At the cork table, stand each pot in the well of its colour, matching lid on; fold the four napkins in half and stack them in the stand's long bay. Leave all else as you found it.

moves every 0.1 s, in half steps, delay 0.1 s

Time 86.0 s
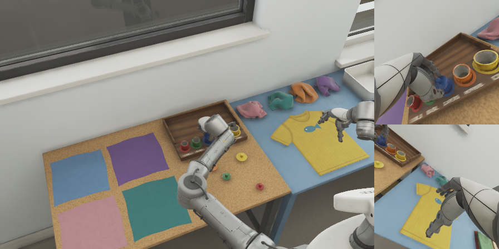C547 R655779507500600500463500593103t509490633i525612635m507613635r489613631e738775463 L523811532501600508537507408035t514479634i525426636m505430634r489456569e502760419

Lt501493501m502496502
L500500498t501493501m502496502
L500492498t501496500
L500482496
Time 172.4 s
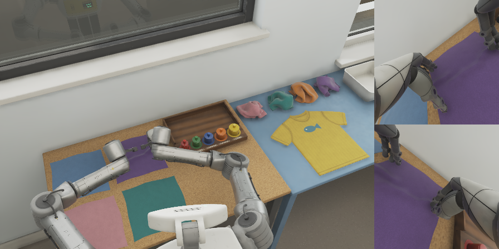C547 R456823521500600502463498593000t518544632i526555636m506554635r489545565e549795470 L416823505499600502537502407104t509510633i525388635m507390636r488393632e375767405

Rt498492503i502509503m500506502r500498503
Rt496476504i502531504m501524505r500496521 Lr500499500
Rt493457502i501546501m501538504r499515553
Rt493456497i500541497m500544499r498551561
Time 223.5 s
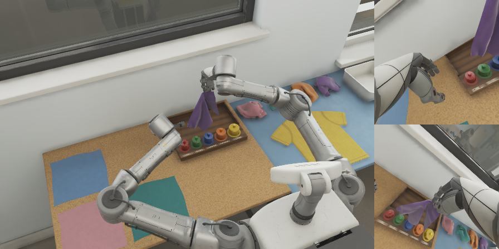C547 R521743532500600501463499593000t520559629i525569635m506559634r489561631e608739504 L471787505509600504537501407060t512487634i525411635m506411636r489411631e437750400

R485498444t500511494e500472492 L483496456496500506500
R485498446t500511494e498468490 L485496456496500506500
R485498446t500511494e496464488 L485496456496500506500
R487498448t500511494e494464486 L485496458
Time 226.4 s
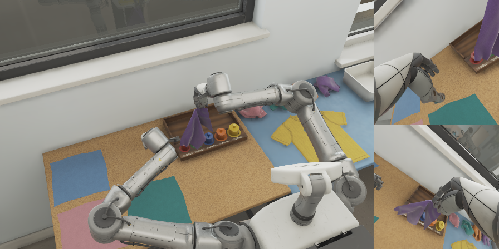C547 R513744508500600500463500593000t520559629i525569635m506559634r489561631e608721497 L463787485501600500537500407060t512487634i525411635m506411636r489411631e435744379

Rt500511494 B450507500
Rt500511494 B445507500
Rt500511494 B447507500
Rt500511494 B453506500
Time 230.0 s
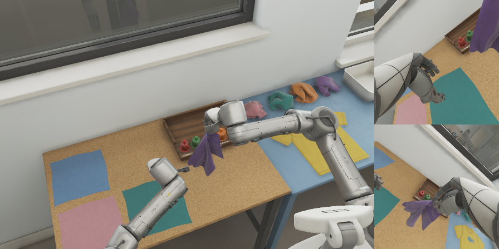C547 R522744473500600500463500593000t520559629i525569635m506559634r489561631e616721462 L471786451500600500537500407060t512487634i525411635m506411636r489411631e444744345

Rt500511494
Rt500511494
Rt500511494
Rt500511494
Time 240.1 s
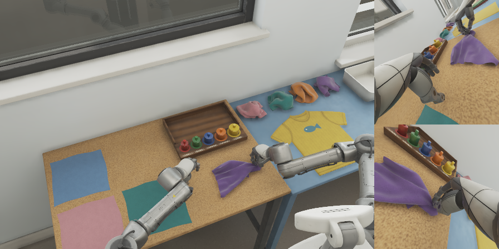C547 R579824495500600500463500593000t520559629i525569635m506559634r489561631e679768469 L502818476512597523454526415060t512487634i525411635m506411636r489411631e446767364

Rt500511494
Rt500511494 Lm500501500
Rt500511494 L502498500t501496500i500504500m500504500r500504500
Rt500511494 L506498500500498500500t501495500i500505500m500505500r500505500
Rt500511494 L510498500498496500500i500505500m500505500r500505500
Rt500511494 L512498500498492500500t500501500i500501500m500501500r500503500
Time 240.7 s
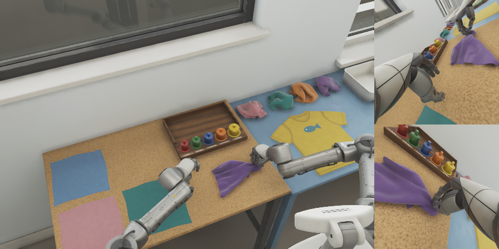C547 R579824495500600500463500593000t520559629i525569635m506559634r489561631e679768469 L503818476512597523455526414052t513483634i525415636m506415636r489415631e446768364

Rt500511494 L516498502496490500500t500493499i499504499m500503499r500502500
Rt500511494 L520498504496488500500t500499500i500502500m500502500
Rt500511494 L522498505496486500500t500498500
Rt500511494 L522500503496484500500t500489498i500507499m500504499
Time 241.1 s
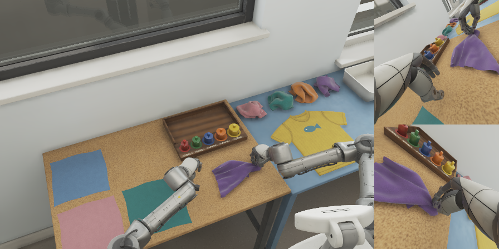C547 R579824495500600500463500593000t520559629i525569635m506559634r489561631e679768469 L506818477510597521462523410046t514480634i525418635m506418635r489417632e447771366

Rt500511494 L524498503494484502500t500499500i500501500m501500500
Rt500511494 L524496505494484502500t500502501i500498500m500499500
Rt500511494 L526496505496484500500
Rt500511494 L524498505496484500500
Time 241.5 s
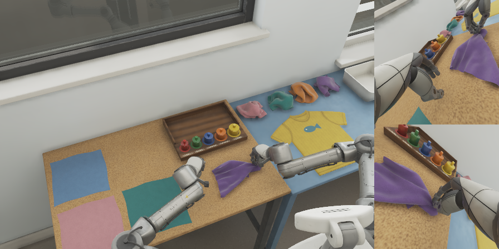C547 R579824495500600500463500593000t520559629i525569635m506559634r489561631e679768469 L511818478507598517475519405045t514479634i525419635m506418635r489418632e450775372

Rt500511494 L524500503496484502500
Rt500511494 L524498503496484502500
Rt500511494 L524498503494484500500
Rt500511494 L524498505494484500500
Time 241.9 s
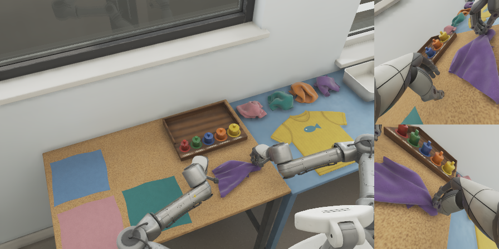C547 R579824495500600500463500593000t520559629i525569635m506559634r489561631e679768469 L516818479505599515486516402045t514480634i525418635m506418635r489418632e453777377

Rt500511494 L524498505494484502500
Rt500511494 L524498505496484502500
Rt500511494 L524498503496484500500e521502534
Rt500511494 L522498503494484500500e521498534
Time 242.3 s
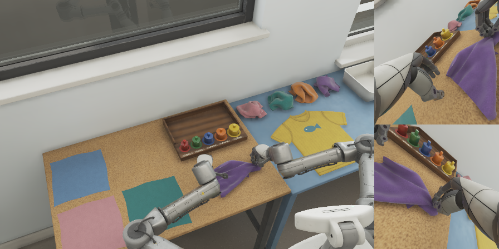C547 R579824495500600500463500593000t520559629i525569635m506559634r489561631e679768469 L521818480503599511498512401045t514480634i525418635m506418635r489418632e457779384

Rt500511494 L522496505494484502500e523500535
Rt500511494 L524496505496484502500e525502535
Rt500511494 L524498503496484502500
Rt500511494 L524498503496484500500
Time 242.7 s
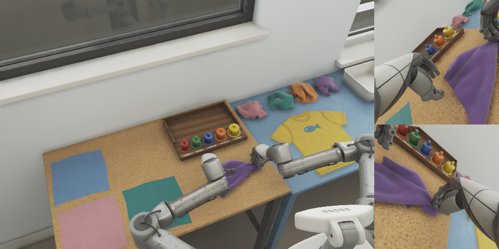C547 R579824495500600500463500593000t520559629i525569635m506559634r489561631e679768469 L525818482501600508510508401045t514480634i525418635m506418635r489418632e461779390

Rt500511494 L522498503494484500500
Rt500511494 L522498505494484502500
Rt500511494 L524500505496484502500
Rt500511494 L524500505496484500500
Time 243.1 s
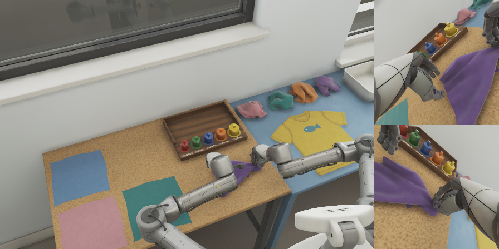C547 R579824495500600500463500593000t520559629i525569635m506559634r489561631e679768469 L530818483500600504522504403045t514480634i525418635m506418635r489418632e467779397

Rt500511494 L524508505496488500500
Rt500511494 L526518505
Rt500511494 L520524504
Rt500511494 L510526502
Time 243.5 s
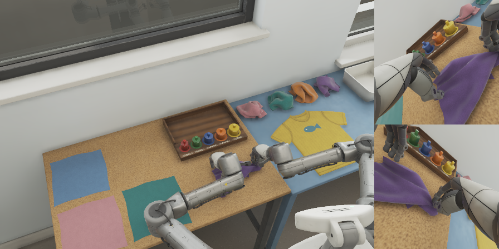C547 R579824495500600500463500593000t520559629i525569635m506559634r489561631e679768469 L536821484500600502529502404045t514480634i525418635m506418635r489418632e473781403

Rt500511494 L506520500
Rt500511494 L502514498
Rt500511494 L500508498
Rt500511494
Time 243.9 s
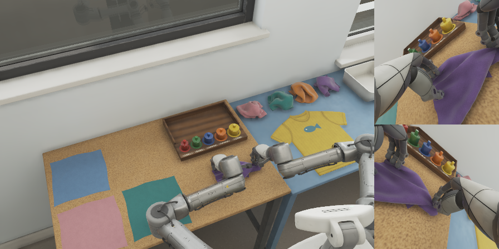C547 R579824495500600500463500593000t520559629i525569635m506559634r489561631e679768469 L537825485500600502529502404045t514480634i525418635m506418635r489418632e474784403

Rt500511494
Rt500511494
Rt500511494
Rt500511494
Rt500511494
Rt500511494 L498498496
Rt500511494
Rt500511494
Rt500511494
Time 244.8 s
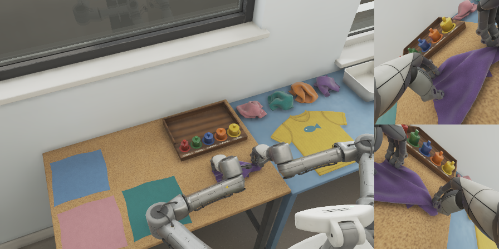C547 R579824495500600500463500593000t520559629i525569635m506559634r489561631e679768469 L536825485500600502529502404045t514480634i525418635m506418635r489418632e474784403

Rt500511494
Rt500511494
Rt500511494 L500502498
Rt500511494 L500504498
Rt500511494 L500506498
Rt500511494 L500506498
Rt500511494 L500506498
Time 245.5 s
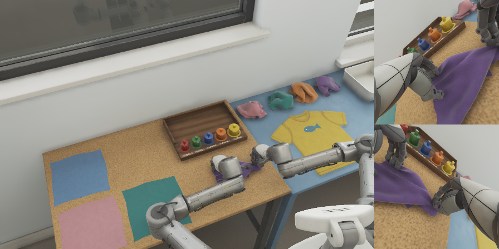C547 R579824495500600500463500593000t520559629i525569635m506559634r489561631e679768469 L537826485500600502529502404045t514480634i525418635m506418635r489418631e474785403

Rt500511494 L500506498
Rt500511494 L498508498m501500500
Rt500511494
Rt500511494 Lm501499501
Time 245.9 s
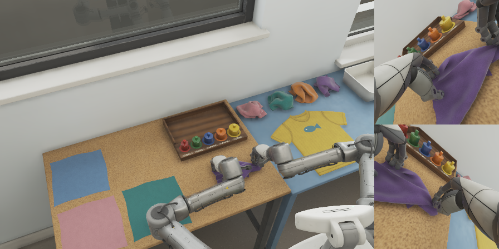C547 R579824495500600500463500593000t520559629i525569635m506559634r489561631e679768469 L537827485500600502529502404045t514480634i525418635m506419635r489418631e474785403

Rt500511494 L500506498m500499501
Rt500511494
Rt500511494
Rt500511494
Rt500511494 Lt500500499
Rt500511494
Rt500511494 L498504498i500500501
Rt500511494 Lm499498501
Rt500511494 Lt500500501
Rt500511494
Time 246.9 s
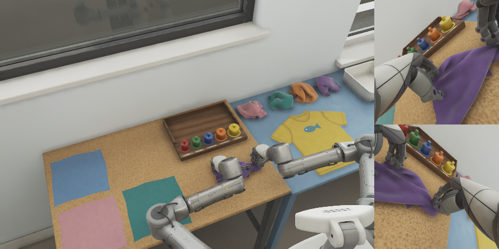C547 R579824495500600500463500593000t520559629i525569635m506559634r489561631e679768469 L537827485500600502529502404045t514480634i525419636m506419635r489418631e474786403

Rt500511494 Lt500499501i500503500m500502500r500502500
Rt500511494 Lt501495500i500507500m500505500r500505500
Rt500511494 Lm500505500r500505500
Rt500511494 Lt501494500i500507500m500505500r500505500
Rt500511494 L500506496t501495500i500508499m500505500r500505500
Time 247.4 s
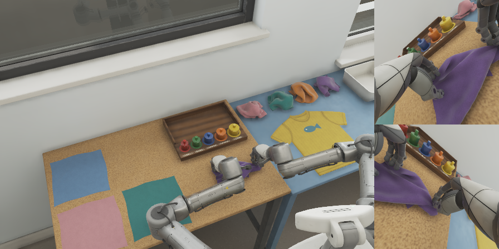C547 R579824495500600500463500593000t520559629i525569635m506559634r489561631e679768469 L537827485500600502529502404037t514477634i525423636m506423636r489423631e474786403

Rt500511494 Lt501496500i500509499m500505500r500505500
Rt500511494 Lt501495500i500508499m500505500r500505500
Rt500511494 Li500506500m500505500r500505500
Rt500511494 Lt501495500i500505500m500506500r500505500
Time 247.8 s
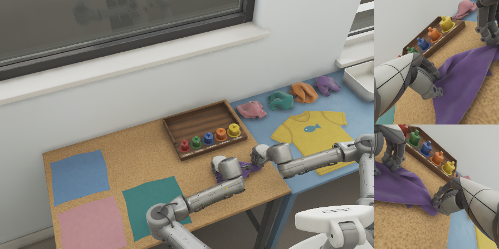C547 R579824495500600500463500593000t520559629i525569635m506559634r489561631e679768469 L537827484500600502529502404026t515473634i525432635m506430636r489429631e474786403

Rt500511494 Lt501494500i500505500m500506500r500505500
Rt500511494 Lt501493500i500506500m500506500r500505500
Rt500511494 Lt501492500i500506500m500506500r500505500
Rt500511494 Lt502491499i500506499m500506499r500505500
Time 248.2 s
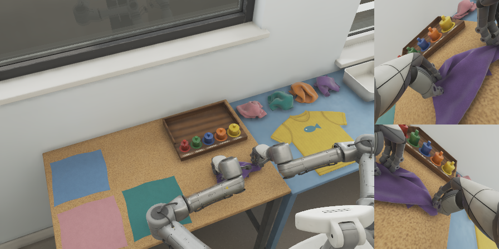C547 R579824495500600500463500593000t520559629i525569635m506559634r489561631e679768469 L537827484500600502529501404018t515472635i525438636m506437636r489436632e474785403

Rt500511494 Lt502489499i500507499m500506499r500506500
Rt500511494 Lt502488499i500506500m500506500r500506500
Rt500511494 Lr500506500
Rt500511494 Lt502486498i499505499m500505500r500506500
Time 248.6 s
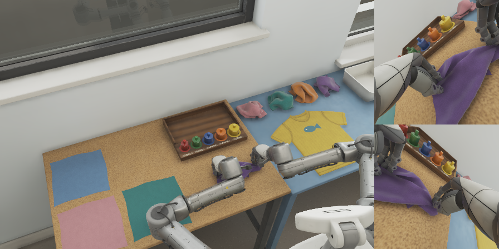C547 R579824495500600500463500593000t520559629i525569635m506559634r489561631e679768469 L537827484500600501528501404009t515470636i526445636m506444636r489443632e474785403

Rt500511494 Lt503485498m500505500r500505500
Rt500511494 Lt503484498
Rt500511494 Lt502486498
Rt500511494 Lt503485498
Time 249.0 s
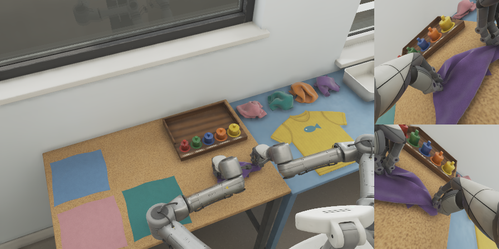C547 R579824495500600500463500593000t520559629i525569635m506559634r489561631e679768469 L537827484500600501529501404000t516464637i525449635m506448636r489448632e474785403

Rt500511494 Lt502483495i499504498m500503498
Rt500511494 Lt504469489i497511495m500507496
Rt500511494 Lt506458481i495517492m499510494
Rt500511494 Lt506456479i494519491m499510494
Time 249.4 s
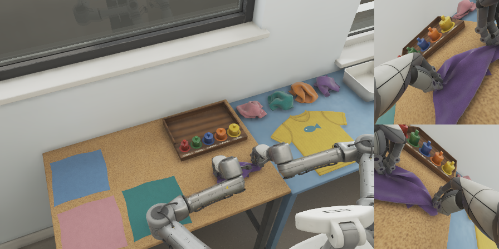C547 R579824495500600500463500593000t520559629i525569635m506559634r489561631e679768469 L537827484500600501529501404000t516462636i525449635m507449636r489449632e474785403

Rt500511494 Lt506456479
Rt500511494 Lt506457479
Rt500511494 Lt506457479
Rt500511494 Lt506457479
Rt500511494 Lt506457479
Rt500511494 Lt506457479
Rt500511494 Lt506457479
Rt500511494 Lt506457479
Rt500511494 Lt506457479
Rt500511494 Lt506457479
Rt500511494 Lt506457479
Rt500511494 Lt506457479
Rt500511494 Lt506457479
Rt500511494 Lt506457479
Rt500511494 Lt506457479
Rt500511494 Lt506457479
Rt500511494 Lt506457479
Rt500511494 Lt506457479
Rt500511494 Lt506457479
Rt500511494 Lt506457479
Rt500511494 Lt506457479
Rt500511494 Lt506457479
Rt500511494 Lt506457479
R500496500t500511494 L498504500t506457479
R500492500t500511494 L498498500t506457479
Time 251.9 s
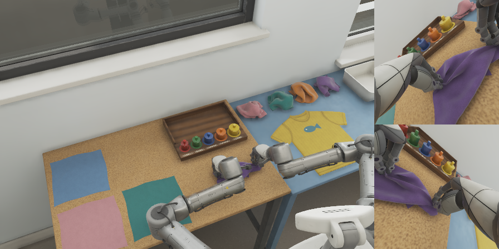C547 R579824495500600500463500593000t520559629i525569635m506559634r489561631e679768469 L537827484500600502529501404000t516461636i525450634m503451634r489450631e474785403

R500486500t500511494 L498492498t506457479
R500480498t500511494 L500482498t506457479
R500472498t500511494 L500472498t506458479
R500470498t500511494 L500466496t506458479
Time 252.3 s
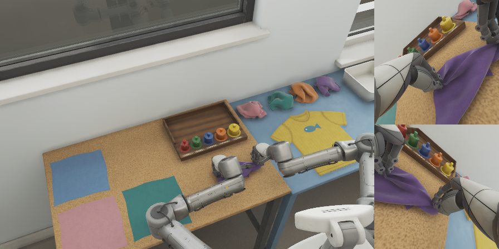C547 R579821495500600500463500593000t520559629i525569635m506559634r489561631e679767469 L536825485500600502529502404000t517460636i525449635m503451634r489450631e474785403

R498468498t500511494 L500464496498498500500t506458479
R498466498t500511494 L500466498t506459479
R498464500t500511494 L500466498t506459479
R498466498t500511494 L500464496t506459479
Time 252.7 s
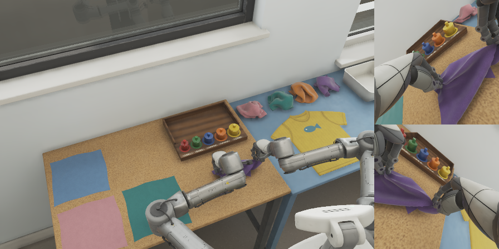C547 R579815495500600500463500593000t520559629i525569635m506559634r489561631e679763469 L536818484500600501530501404000t517459636i525449635m503451634r489450631e474781404

R498466498t500511494 L502462496t506459479
R500466500t500511494 L500462498t506459479
R500466502t500511494 L498464498t506459479
R496466500t500511494 L498464498500498500500t506459479e500474506
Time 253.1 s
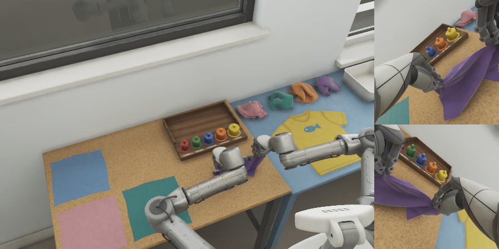C547 R579808496500600500463500593000t520559629i525569635m506559634r489561631e679759469 L536810484500600501530501405000t517459636i525449635m503451634r489450631e474777405

R494466500t500511494 L498466498t506459479
R494466500t500511494 L496464500t506459479
R494466500502500500500t500511494e494480502 L494464500498500500500t506459479
R494468500t500511494e494480502 L494464500t506459479
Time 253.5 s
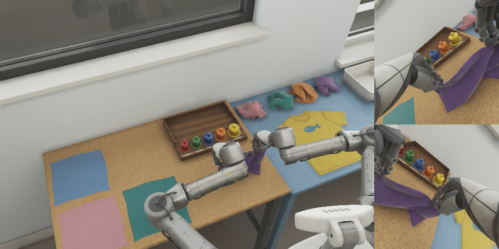C547 R578801496500600500463500593000t520559629i525569635m506559634r489561631e678755469 L536803484500600501530501405000t517459636i525449635m503451634r489450631e474771406

R492468502t500511494e490482502 L494466500t506459479
R490468502t500511494 L492466500500498500500t506459479
R488468502t500511494 L490466502t506459479
R488466502t500511494 L488464502t506459479
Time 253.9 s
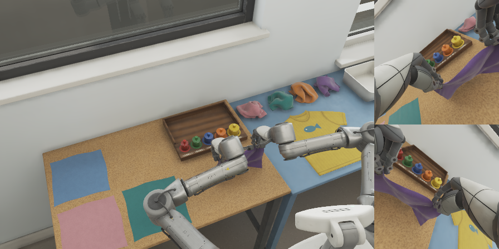C547 R576794497500600500463500593000t520559629i525569635m506559634r489561631e676750470 L535796485500600500531500405000t517459636i525449635m503451634r489450631e474767407

R490468502t500511494 L488466500t506459479
R490468502t500511494 L488466502t506459479
R488468502t500511494 L488466502t506459479
R488468502t500511494 L488466502502498500500t506459479
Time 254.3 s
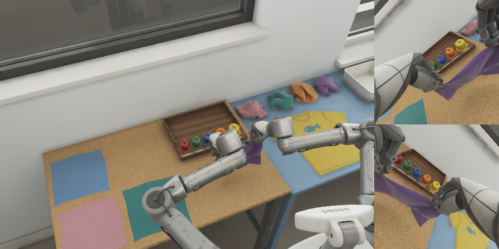C547 R574787498500600500463500593000t520559629i525569635m506559634r489561631e673747470 L532789486500600500531500405000t517459636i525449635m503451634r489450631e473763407

R488468502t500511494 L490468502t506459479
R490470502t500511494 L490470502t506459479
R492474500t500511494 L492474500t506459479
R494480500t500511494 L494480500t506459480
